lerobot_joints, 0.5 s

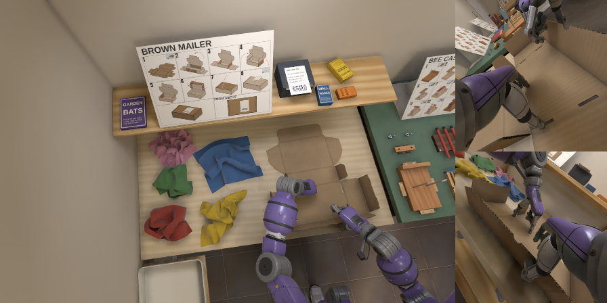R joints 34 13 -24 126 11 -76 8, 463 -44 57, 18 9 -98, 89 41 21, 28, tips 17 17 107, 16 76 108, 6 44 75, -10 40 66. L joints 80 18 -44 61 76 -77 -65, 581 61 17, 1 1 -100, -4 100 0, 59, tips 15 3 124, 13 -98 126, 6 -43 74, -10 -40 66. Torso joints 388. Base. Camera 418 406 1216, 32 -3 -95, -13 -99 -1
{"right_j1.pos": 34.5, "right_j2.pos": 13.3, "right_j3.pos": -24.3, "right_j4.pos": 126.5, "right_j5.pos": 10.8, "right_j6.pos": -75.8, "right_j7.pos": 7.6, "right_grip.pos": 29, "right_thumb_x.pos": 16.5, "right_thumb_y.pos": 16.6, "right_thumb_z.pos": 106.9, "right_index_x.pos": 16.1, "right_index_y.pos": 76.0, "right_index_z.pos": 107.7, "right_middle_x.pos": 6.3, "right_middle_y.pos": 43.8, "right_middle_z.pos": 74.7, "right_ring_x.pos": -9.9, "right_ring_y.pos": 40.0, "right_ring_z.pos": 66.2, "left_j1.pos": 80.2, "left_j2.pos": 18.2, "left_j3.pos": -44.4, "left_j4.pos": 60.7, "left_j5.pos": 75.9, "left_j6.pos": -76.6, "left_j7.pos": -65.5, "left_grip.pos": 61, "left_thumb_x.pos": 15.1, "left_thumb_y.pos": 3.2, "left_thumb_z.pos": 124.1, "left_index_x.pos": 13.5, "left_index_y.pos": -97.9, "left_index_z.pos": 125.9, "left_middle_x.pos": 5.7, "left_middle_y.pos": -43.3, "left_middle_z.pos": 74.0, "left_ring_x.pos": -9.9, "left_ring_y.pos": -40.3, "left_ring_z.pos": 66.2, "t1.pos": 387.6, "forward.pos": 0.0, "left.pos": 0.0, "turn_left.pos": 0.0}

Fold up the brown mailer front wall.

{"right_j1.pos": 46.3, "right_j2.pos": 12.8, "right_j3.pos": -27.9, "right_j4.pos": 111.8, "right_j5.pos": 11.1, "right_j6.pos": -76.8, "right_j7.pos": 13.1, "right_grip.pos": 26, "right_thumb_x.pos": 14.9, "right_thumb_y.pos": 19.5, "right_thumb_z.pos": 105.4, "right_index_x.pos": 15.9, "right_index_y.pos": 76.5, "right_index_z.pos": 108.2, "right_middle_x.pos": 6.3, "right_middle_y.pos": 43.8, "right_middle_z.pos": 74.8, "right_ring_x.pos": -9.9, "right_ring_y.pos": 40.0, "right_ring_z.pos": 66.3, "left_j1.pos": 79.5, "left_j2.pos": 17.6, "left_j3.pos": -44.6, "left_j4.pos": 58.5, "left_j5.pos": 76.1, "left_j6.pos": -75.8, "left_j7.pos": -67.4, "left_grip.pos": 23, "left_thumb_x.pos": 16.3, "left_thumb_y.pos": -25.9, "left_thumb_z.pos": 124.6, "left_index_x.pos": 16.1, "left_index_y.pos": -70.7, "left_index_z.pos": 127.6, "left_middle_x.pos": 6.7, "left_middle_y.pos": -43.3, "left_middle_z.pos": 71.0, "left_ring_x.pos": -9.9, "left_ring_y.pos": -40.3, "left_ring_z.pos": 62.4, "t1.pos": 388.3, "forward.pos": 0.0, "left.pos": 0.0, "turn_left.pos": 0.0}
